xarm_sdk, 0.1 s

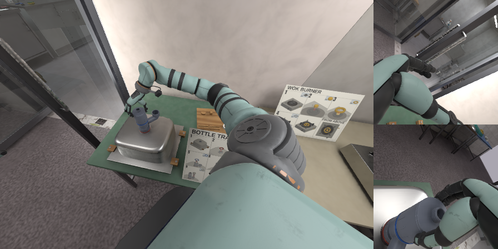R 518 -209 274, 0 -2 -100, 32 95 -2, 52, tips 12 6 104, 18 71 105, 3 70 105. L 480 150 432, 43 -90 10, -88 -39 27, 81, tips 13 10 103, 18 -89 104, 3 -89 105. Base. Head -46 49. Camera 73 -56 708, 42 -47 -78, -72 -70 4
right.set_servo_cartesian([517.5, -208.6, 273.5, -179.1, 0.0, 161.4])
right.set_gripper_position(549)
right.move_thumb(12.1, 5.8, 104.4)
right.move_index(17.6, 70.5, 105.2)
right.move_middle(2.8, 70.3, 105.0)
left.set_servo_cartesian([479.9, 149.7, 432.2, 70.1, -73.3, 44.5])
left.set_gripper_position(850)
left.move_thumb(12.7, 10.3, 103.3)
left.move_index(17.8, -89.0, 104.3)
left.move_middle(3.4, -89.5, 105.3)
base.move(0.0, 0.0, 0.0)
head.move(-46.0, 48.8)

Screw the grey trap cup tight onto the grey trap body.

right.set_servo_cartesian([518.4, -208.4, 273.3, -179.6, 0.0, 133.3])
right.set_gripper_position(393)
right.move_thumb(15.2, 24.7, 103.0)
right.move_index(17.0, 58.4, 104.2)
right.move_middle(3.4, 64.2, 104.2)
left.set_servo_cartesian([480.2, 149.3, 432.2, 70.1, -73.3, 44.6])
base.move(-0.1, -0.1, 0.0)
head.move(-45.9, 48.8)
